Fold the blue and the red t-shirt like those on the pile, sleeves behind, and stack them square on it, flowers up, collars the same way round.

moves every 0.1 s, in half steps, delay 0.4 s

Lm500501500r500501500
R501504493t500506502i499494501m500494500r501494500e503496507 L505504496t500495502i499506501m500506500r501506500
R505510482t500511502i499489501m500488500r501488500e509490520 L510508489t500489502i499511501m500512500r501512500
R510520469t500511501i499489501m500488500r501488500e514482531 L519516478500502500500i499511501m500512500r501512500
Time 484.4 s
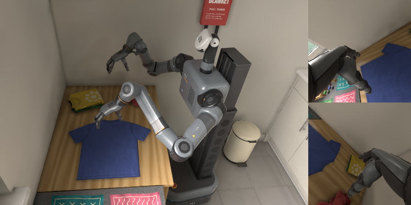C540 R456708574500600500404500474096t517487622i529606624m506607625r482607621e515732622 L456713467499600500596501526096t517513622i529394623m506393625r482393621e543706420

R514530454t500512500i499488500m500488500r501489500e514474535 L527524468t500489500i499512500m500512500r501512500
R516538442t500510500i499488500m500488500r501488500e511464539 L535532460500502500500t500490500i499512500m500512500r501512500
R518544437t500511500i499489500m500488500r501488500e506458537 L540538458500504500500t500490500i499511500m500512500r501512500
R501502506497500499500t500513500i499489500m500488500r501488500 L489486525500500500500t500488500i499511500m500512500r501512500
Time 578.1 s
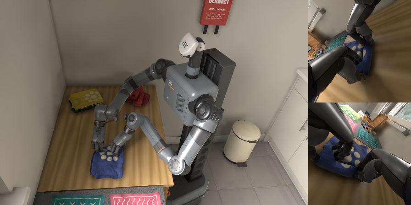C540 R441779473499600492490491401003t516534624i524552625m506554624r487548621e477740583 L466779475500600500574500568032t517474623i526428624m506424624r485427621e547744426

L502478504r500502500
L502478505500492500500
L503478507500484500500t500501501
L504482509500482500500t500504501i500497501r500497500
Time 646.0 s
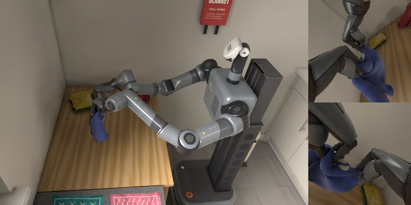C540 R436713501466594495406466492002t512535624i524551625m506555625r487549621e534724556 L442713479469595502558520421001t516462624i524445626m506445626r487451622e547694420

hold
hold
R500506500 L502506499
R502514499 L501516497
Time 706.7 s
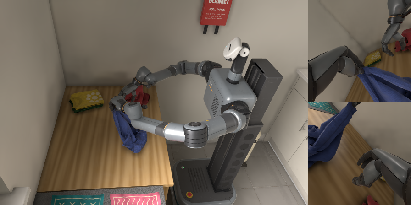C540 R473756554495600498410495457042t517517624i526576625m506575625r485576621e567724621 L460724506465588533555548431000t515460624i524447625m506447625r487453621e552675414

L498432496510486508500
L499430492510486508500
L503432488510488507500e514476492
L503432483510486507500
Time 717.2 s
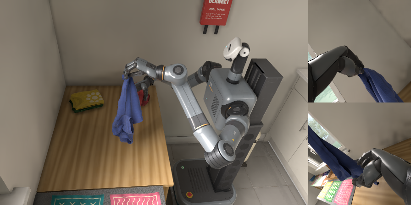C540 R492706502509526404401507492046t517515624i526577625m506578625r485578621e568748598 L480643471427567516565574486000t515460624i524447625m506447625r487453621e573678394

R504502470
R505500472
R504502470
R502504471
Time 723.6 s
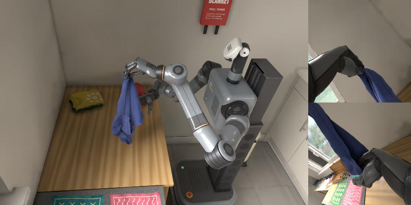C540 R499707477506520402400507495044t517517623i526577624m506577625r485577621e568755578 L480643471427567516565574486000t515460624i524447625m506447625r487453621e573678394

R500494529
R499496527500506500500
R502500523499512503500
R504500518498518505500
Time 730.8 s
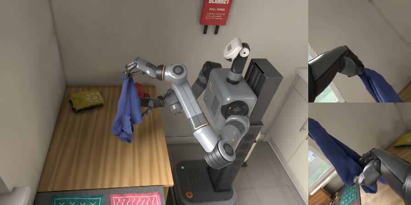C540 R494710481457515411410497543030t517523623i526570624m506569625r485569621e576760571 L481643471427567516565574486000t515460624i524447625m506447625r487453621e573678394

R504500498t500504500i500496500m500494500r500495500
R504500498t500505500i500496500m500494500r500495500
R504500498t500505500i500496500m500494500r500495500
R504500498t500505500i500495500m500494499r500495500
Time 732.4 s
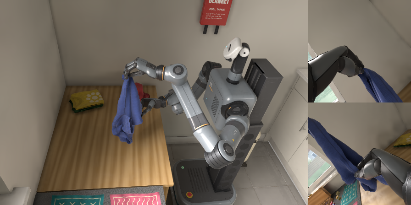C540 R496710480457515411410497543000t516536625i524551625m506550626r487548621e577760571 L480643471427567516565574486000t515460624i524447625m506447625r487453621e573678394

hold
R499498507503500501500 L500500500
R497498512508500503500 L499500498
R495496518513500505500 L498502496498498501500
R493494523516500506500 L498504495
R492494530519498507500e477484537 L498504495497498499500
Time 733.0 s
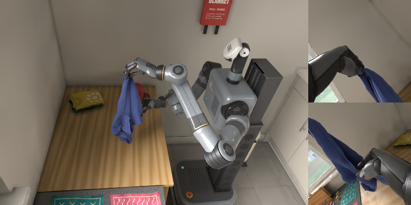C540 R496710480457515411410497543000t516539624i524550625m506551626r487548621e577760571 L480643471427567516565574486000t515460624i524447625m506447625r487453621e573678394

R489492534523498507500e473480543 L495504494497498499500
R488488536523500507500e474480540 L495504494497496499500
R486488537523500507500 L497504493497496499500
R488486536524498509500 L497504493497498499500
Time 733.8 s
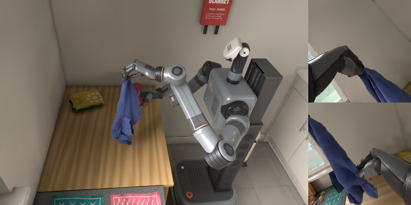C540 R492708492455535418411477539000t516539624i524550625m506551626r487548621e569754584 L479645469427568512566573485000t515460624i524447625m506447625r487453621e573678393

R482474543522498510500e478460548 L497504493496498500500
R482468543524500509500e480458542 L497504493496496500500
R480464544523500507500 L497506493
R481464541523498507500 L497506493497498499500
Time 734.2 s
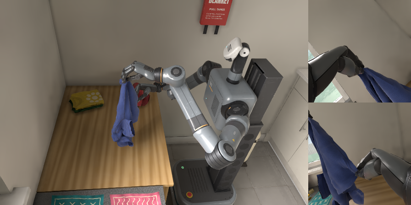C540 R488705501453546424412465533000t516539624i524550625m506551626r487548621e565749592 L478646467428569509567573485000t515460624i524447625m506447625r487453621e574678393

R482464539523498507500 L497504493497498499500
R481460535524500509500 L495502494497496499500
R482458532524500509500 L495504494
R480458529524500509500 L497504493498498501500
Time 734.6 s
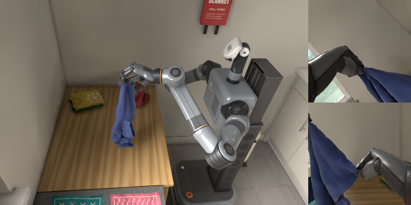C540 R484698511450555433415454525000t516540624i524550625m506552626r487548621e561740602 L477648465428569506568572485000t515460624i524447625m506447625r487453621e574678393

R479456527524500509500 L497504493497496499500
R478452525523498507500e479444523 L497506493497496499500
R478450525521498508500e480444520 L498506495496498500500
R479450523522498510500 L497506493496498500500
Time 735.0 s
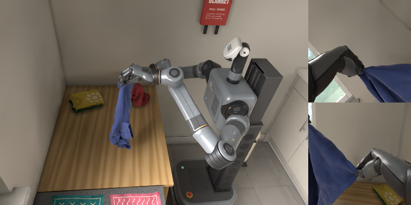C540 R480690519447563443418445515000t516540624i524550625m506552626r487548621e556730608 L476649464428570503568571485000t515460624i524447626m506447625r487453621e574678393

R481450517524500509500 L497502493
R482450513524500509500 L496504491497496499500
R482454508523500507500 L496506491
R484458503521498508500 L497504493497496499500
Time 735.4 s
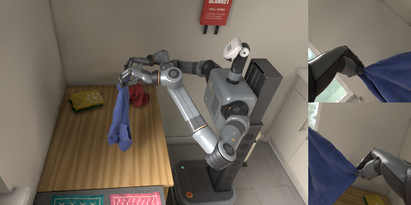C540 R474680525443568454422438505000t516540624i524550625m506552626r487548621e552719613 L475650462428570500569571484000t515460624i524447626m506447625r487453621e574678393

R486460502522498510500 L497504493
R486462502524500509500 L496504495497498499500
R486460502524500509500 L495504494497498499500
R485464500523498507500 L497504493498498501500
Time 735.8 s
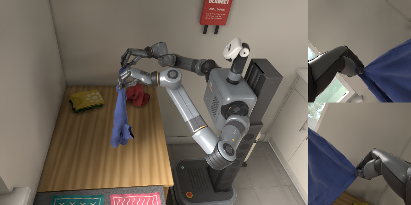C540 R470669528439572466426434493000t516540624i524550625m506552626r487548621e547708613 L474651460429570497570570485000t515460624i524447626m506447625r487453621e574678393

R485464500521498508500 L497506493496496500500
R488468497519498509500 L497504493
R490472498519500507500 L498502495
R492480497513500505500 L498504495498498501500
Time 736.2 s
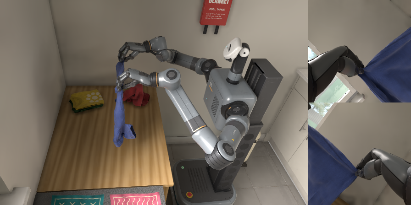C540 R467661529435573479430431480000t516540624i524550625m506552626r487548621e544699612 L473652459429571494571569485000t515460624i524447626m506447625r487453621e574678393

R495486498509500505500
R497494499505500502500
hold
hold
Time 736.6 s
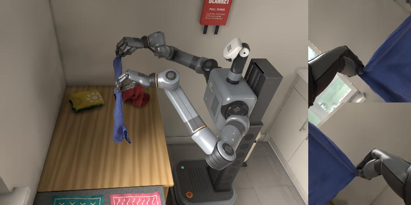C540 R464655528431571489434431470000t516540624i524550625m506552626r487548621e541692610 L472653458430571492571569485000t515460624i524447626m506447625r487453621e574678393

hold
hold
hold
hold
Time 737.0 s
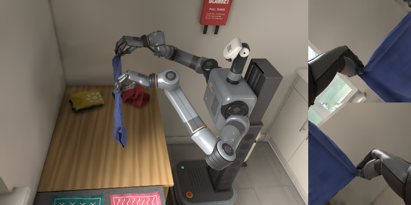C540 R463653528430571491435432468000t516540624i524550625m506552626r487548621e540691609 L472653457429570491571569485000t515460624i524447626m506447625r487453621e574678393

hold
hold
hold
hold
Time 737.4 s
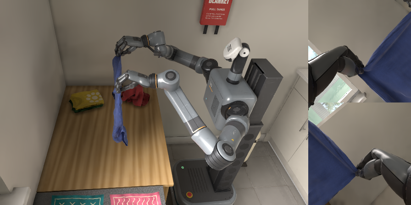C540 R463653528430571491435431468000t516540624i524550625m506552626r487548621e540691609 L472653457429570491571569485000t515460624i524447626m506447625r487453621e574678393

hold
hold
hold
hold
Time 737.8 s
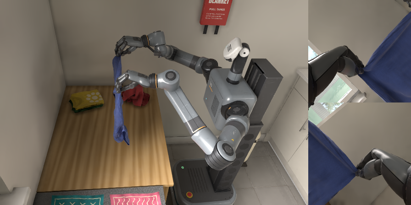C540 R463653528430571491435431468000t516540624i524550625m506552626r487548621e540691609 L472653457429570491571569485000t515460624i524447626m506447625r487453621e574678393

hold
hold
hold
hold
hold
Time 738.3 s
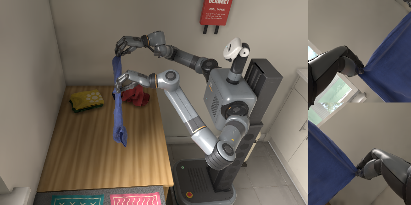C540 R463653528430571491435431468000t516540624i524550625m506552626r487548621e540691609 L472653457429570491571569485000t515460624i524447626m506447625r487453621e574678393

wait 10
L501500497 B497500499
B489500499
B476500500
L510494502500500500500 B462500500
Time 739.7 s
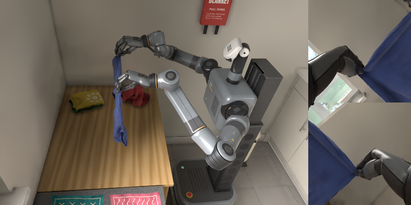C540 R463653528430571491435431468000t516540624i524550625m506552626r487548621e540691609 L472653457429570491571569485000t515460624i524447626m506447625r487453621e574678393

B451500500
B444500500
B440500500
B438500500
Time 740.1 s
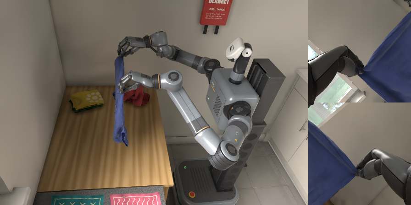C540 R469655529430571491434432468000t516540624i524550625m506552626r487548621e545691609 L478654458430571491571568485000t515460624i524447626m506447625r487453621e579678394

B440500500
B445500500
B455500500
B465500500
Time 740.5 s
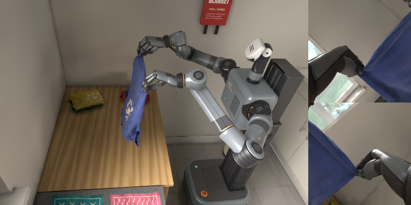C540 R495653532430571491435431468000t516540624i524550625m506552626r487548621e568691612 L504653461430571491571569485000t515460624i524447626m506447625r487453621e602678397

R488506499 B477500500
hold
hold
hold
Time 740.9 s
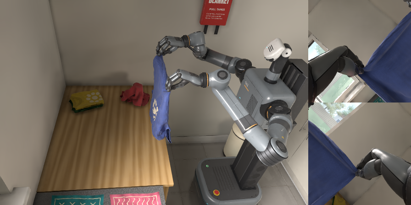C540 R518653535430570491435431468000t516540624i524550625m506552626r487548621e592691615 L527653464429570491571569485000t515460624i524447626m506447625r487453621e625678400

hold
hold
hold
hold
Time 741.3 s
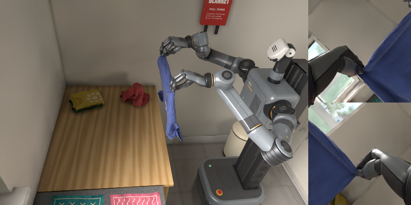C540 R521654535430571491435431468000t516540624i524550625m506552626r487548621e598691616 L530653465430571491571569485000t515460624i524447626m506447625r487453621e631678401

hold
hold
R500500500
hold
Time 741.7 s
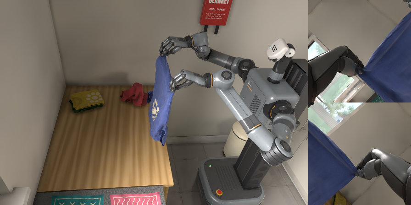C540 R521653535430571491435431468000t516540624i524550625m506552626r487548621e597691616 L530653465430571491571569485000t515460624i524447626m506447625r487453621e631678401

R509500500 L509500500499500498500
R516502501501498497500 L516502501498500496500
R528504503504498494500 L529504500499502494500
R539504504505498491500 L538506501499502492500
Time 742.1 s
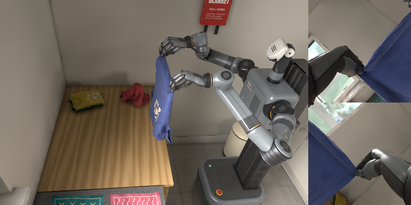C540 R521654535430571491435431468000t516540624i524550625m506552626r487548621e597691616 L530653465430571491571569485000t515460624i524447626m506447625r487453621e631678401

R546508503505496491500 L547510501498502490500
R547516503506494489500 L549516502499504487500
R543522502505494487500 L543520502499504487500
R537522503506496489500 L536524501498504486500
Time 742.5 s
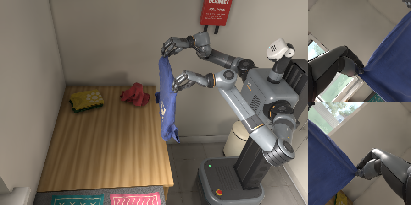C540 R525655536432573491433434466000t516540624i524550625m506552626r487548621e598690617 L534654465432573492573566484000t515460624i524447626m506447625r487453621e633677400

R528526505506496489500t506535482 L529528500498504486500
R524532504504496489500 L525532502499502487500
R521540503504496489500 L521538502500502489500
R519544502504498489500 L519544502500502489500
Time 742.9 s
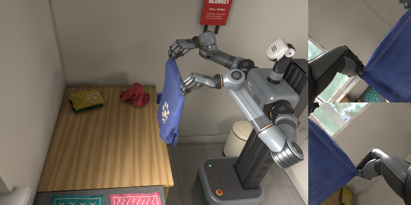C540 R535658536439579492429441461000t516540624i524550625m506552626r487548621e601690620 L544658465438578492578560481000t515460624i524447626m506447625r487453621e639676397

R513548500502498490500 L516550501498502490500e524498491
R509550500502498490500e518510516 L511552500499504492500
R505550502503498492500e518514516 L504550500500502491500
R501550502502498495500 L503548501501500493500
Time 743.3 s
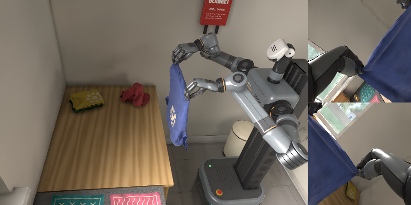C540 R540666537445583493426448457000t516540624i524550625m506552626r487548621e604691623 L549666466445583493583552479000t515460624i524447626m506447625r487453621e644675395

R498550501502500495500 L500550500499500494500
R498548501501500493500 L499548498500500496500
R500548500 L499548498500500496500
R500548500500500496500 L501548497500500496500
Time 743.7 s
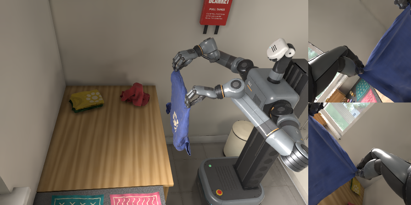C540 R542677537450586493424453456000t516540624i524550625m506552626r487548621e608694626 L552677466451587494585547477000t515460624i524447626m506447625r487453621e648676394

R500550500500500496500 L500550500500500496500
R500550500502500495500 L500550500500500496500
R500546500 L500546500500500496500
R500540500501500497500 L500540500500500496500
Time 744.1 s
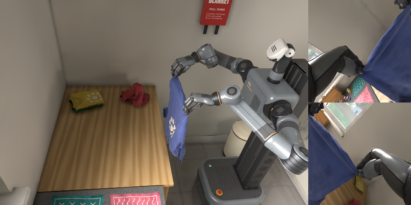C540 R542688537454588494422456455000t516540624i524550625m506552626r487548621e610699628 L551688466454588494587544477000t515460624i524447626m506447625r487453621e649679393

R501530502500500496500 L500530500
R499522503 L502522499501500497500
L502512499
R500504500
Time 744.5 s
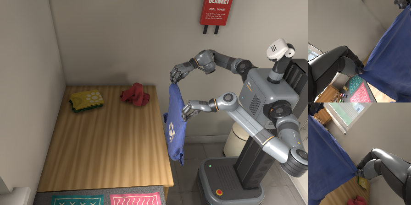C540 R542699537456590494421459455000t516541624i524550625m506552626r487548621e612703629 L551699466457590494588541477000t515460624i524447626m506447625r487453621e650682392

hold
hold
hold
hold
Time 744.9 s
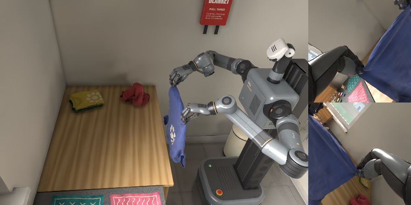C540 R542703537458590494420460455000t516541624i524550625m506552626r487548621e614705629 L551703466458591495589540478000t515460624i524447626m506447625r487453621e650684392

hold
hold
hold
hold
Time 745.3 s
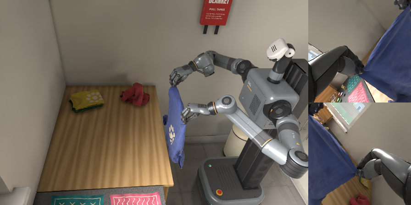C540 R542703537458590494420460455000t516541624i524550625m506552626r487548621e614705629 L551703466458591495589540478000t515460624i524447626m506447625r487453621e650684392

hold
hold
hold
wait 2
R500504500 L499504498
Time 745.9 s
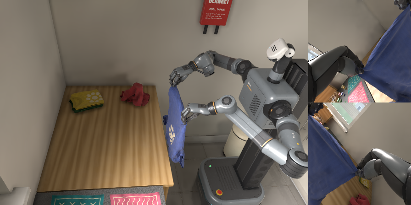C540 R542703537458590494420460455000t516541624i524550625m506552626r487548621e614705629 L551703466458591494589540478000t515460624i524447626m506447625r487453621e650684392

R497510499 L497510499
R495516498501500497500 L495516498
R492520497 L491520495499500498500
R489518496 L489518494501500497500
R484516494499500498500 L486516493501500497500
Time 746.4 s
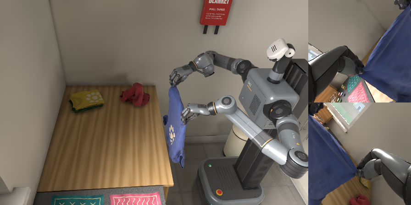C540 R542704537458590494420460455000t516541624i524550625m506552626r487548621e614706629 L551703466458591494589540478000t515460624i524447626m506447625r487453621e650684392

R482512490 L483512488
R481508487499502498500 L482508484501498497500
R479506483501502497500 L480506480
R478504481501502497500 L478506481501498497500
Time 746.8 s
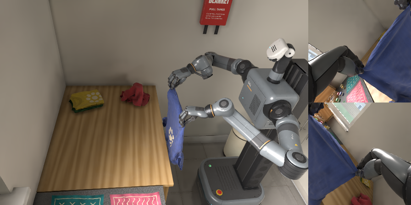C540 R540708536459591495419461455000t516541624i524550625m506552626r487548621e613707628 L549707465459591495590539478000t515460624i524447626m506447625r487453621e649686392

R476504482499502498500 L476506480
R475504483499502498500 L474502481500498500500
R474502486499502498500 L475502483502498499500
R475502487499502498500 L476502485501498497500
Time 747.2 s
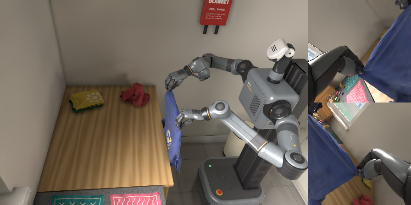C540 R535710533461592495418463456000t516541624i524550625m506552626r487548621e609709624 L545709462461592495590537479000t515460624i524447626m506447625r487453621e648688393

R474500490 L475500489
R474500492499502498500 L474498492500498500500
R473500495497502499500 L473500493501496502500e483502506
R473500495498502501500e488494488 L473500493
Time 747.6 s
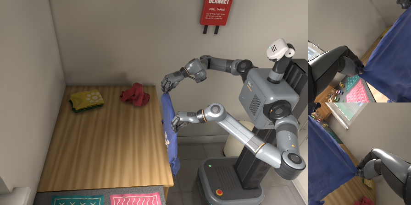C540 R530710529462592495417464458000t516541624i524550625m506552626r487548621e604710619 L539710458462593496591536481000t515460624i524447626m506447625r487453621e646689393

R473498495 L474498492500498500500
R473498493498504501500 L474498492500498500500
R473500493 L473498493503496501500
R473498495 L473500493
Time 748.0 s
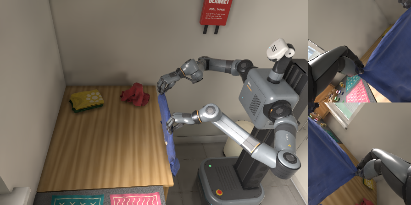C540 R524711527463593495416464459000t516541624i524550625m506552626r487548621e601710615 L533711456463593495592536483000t515460624i524447626m506447625r487453621e642690394

R476498496500502500500 L475500494500498500500
R479500497 L480498494
R484500499500502500500 L485498496
R488500499 L490500498501498502500
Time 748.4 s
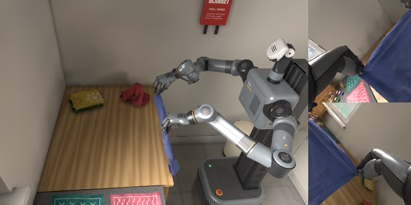C540 R518710526463593495415464461000t516541624i524550625m506552626r487548621e598709612 L527710454463593496592536485000t515460624i524447626m506447625r487453621e638691396

L495500498
hold
hold
hold
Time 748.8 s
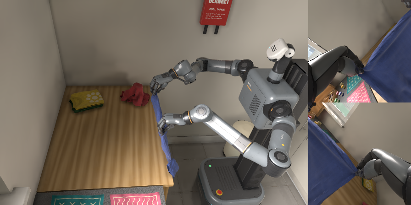C540 R514710525463593495415464462000t516541624i524550625m506552626r487548621e596709609 L523710454463593495592536486000t515460624i524447626m506447625r487453621e635692398

hold
hold
hold
hold
R498506501 L500506500499500498500
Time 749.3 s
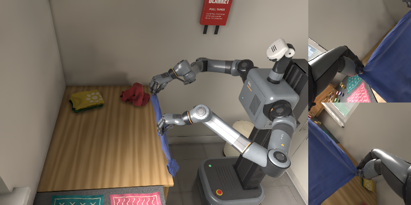C540 R513710525463593495415464462000t516541624i524550625m506552626r487548621e596709609 L523710453462593495592537486000t515460624i524447626m506447625r487453621e635693398

R496516502 L497516499
R495526502499502498500 L494526501501500497500
R494534505500502496500 L492534501
R492542506500500496500 L492542501500498496500
R492548506500500496500 L493548503499498494500
R494550505500502496500 L495550504502498495500
R494550505500502496500 L495548502502498495500
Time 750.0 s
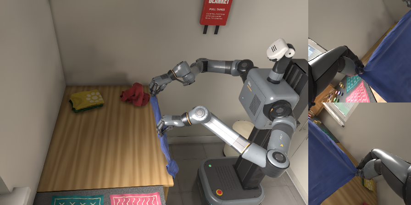C540 R513714525463593495414464463000t516541624i524550625m506552626r487548621e596710609 L522714454464593495593535486000t515460624i524447626m506447625r487453621e634694398

R495550504499502494500 L496550502
R498550505500502496500e508510503 L497550503500498496500e495516504
R499550507500502496500 L498550505502498495500e494516507
R499550507499502494500 L498548505500498496500e496518506
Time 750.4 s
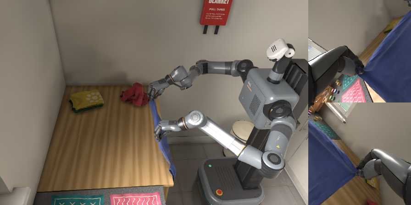C540 R511724526467594496413467464000t516541624i524550625m506552626r487548621e598714609 L521724454467594496594532488000t515460624i524447626m506447625r487453621e633698400

R498550505500502496500 L500550504500498496500
R498550505500502496500 L499548503502498495500
R500546504500502496500 L499544503502498495500
R500536504500502496500 L500538504
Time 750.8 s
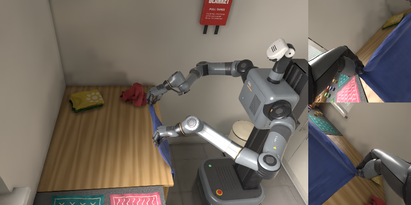C540 R510735527470595496411471465000t516541624i524550625m506552626r487548621e599717609 L520735455471596496595529489000t515460624i524447626m506447625r487453621e631703401

R500528504 L502528504499498498500
R502520504 L501520502
R501510502
L502502499502500499500
